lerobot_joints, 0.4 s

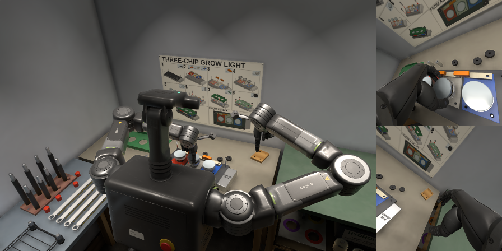R joints 113 57 -81 121 -106 88 -115, 480 -213 233, 0 0 -100, 100 -3 0, 66, tips 15 6 124, 24 87 126, 6 87 126, -10 40 66, -21 39 60. L joints 104 28 -98 119 59 -101 118, 468 92 91, 0 0 -100, -88 -47 1, 54, tips 15 -12 124, 24 -81 125, 6 -80 125, -10 -42 56, -22 -42 51. Torso joints 188. Base. Camera -409 -324 896, 76 37 -54, 39 -92 -7
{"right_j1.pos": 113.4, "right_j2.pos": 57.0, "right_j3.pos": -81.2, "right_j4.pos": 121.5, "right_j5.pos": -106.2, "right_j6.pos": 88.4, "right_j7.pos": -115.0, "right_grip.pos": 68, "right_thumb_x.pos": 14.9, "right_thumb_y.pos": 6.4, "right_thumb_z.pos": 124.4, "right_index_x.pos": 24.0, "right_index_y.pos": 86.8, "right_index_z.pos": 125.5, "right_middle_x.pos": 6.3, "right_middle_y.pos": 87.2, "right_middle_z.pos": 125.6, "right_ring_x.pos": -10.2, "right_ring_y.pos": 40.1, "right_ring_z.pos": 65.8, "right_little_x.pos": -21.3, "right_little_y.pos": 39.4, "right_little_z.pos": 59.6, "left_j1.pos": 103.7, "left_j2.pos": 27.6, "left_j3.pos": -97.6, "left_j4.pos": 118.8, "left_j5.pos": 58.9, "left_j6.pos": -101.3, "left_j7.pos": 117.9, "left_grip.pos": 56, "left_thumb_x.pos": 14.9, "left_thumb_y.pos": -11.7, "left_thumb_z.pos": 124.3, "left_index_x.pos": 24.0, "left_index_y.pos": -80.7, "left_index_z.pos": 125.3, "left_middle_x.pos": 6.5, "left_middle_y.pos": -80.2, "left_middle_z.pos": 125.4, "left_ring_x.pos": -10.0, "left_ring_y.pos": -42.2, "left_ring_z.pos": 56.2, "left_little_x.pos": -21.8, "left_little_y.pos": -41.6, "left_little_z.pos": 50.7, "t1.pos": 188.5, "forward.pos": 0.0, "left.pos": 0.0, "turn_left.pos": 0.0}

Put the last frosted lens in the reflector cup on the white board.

{"right_j1.pos": 113.4, "right_j2.pos": 57.0, "right_j3.pos": -81.2, "right_j4.pos": 121.5, "right_j5.pos": -106.2, "right_j6.pos": 88.4, "right_j7.pos": -115.0, "right_grip.pos": 69, "right_thumb_x.pos": 14.7, "right_thumb_y.pos": 6.5, "right_thumb_z.pos": 124.4, "right_index_x.pos": 24.0, "right_index_y.pos": 87.0, "right_index_z.pos": 125.5, "right_middle_x.pos": 6.3, "right_middle_y.pos": 87.4, "right_middle_z.pos": 125.6, "right_ring_x.pos": -10.3, "right_ring_y.pos": 40.3, "right_ring_z.pos": 65.4, "right_little_x.pos": -20.9, "right_little_y.pos": 39.5, "right_little_z.pos": 59.6, "left_j1.pos": 102.4, "left_j2.pos": 27.7, "left_j3.pos": -98.2, "left_j4.pos": 118.2, "left_j5.pos": 57.7, "left_j6.pos": -100.3, "left_j7.pos": 117.9, "left_grip.pos": 41, "left_thumb_x.pos": 15.8, "left_thumb_y.pos": -23.2, "left_thumb_z.pos": 123.4, "left_index_x.pos": 22.7, "left_index_y.pos": -74.5, "left_index_z.pos": 125.2, "left_middle_x.pos": 6.4, "left_middle_y.pos": -73.9, "left_middle_z.pos": 124.3, "left_ring_x.pos": -10.5, "left_ring_y.pos": -41.6, "left_ring_z.pos": 56.8, "left_little_x.pos": -21.3, "left_little_y.pos": -41.3, "left_little_z.pos": 51.4, "t1.pos": 188.5, "forward.pos": 0.0, "left.pos": 0.0, "turn_left.pos": 0.0}
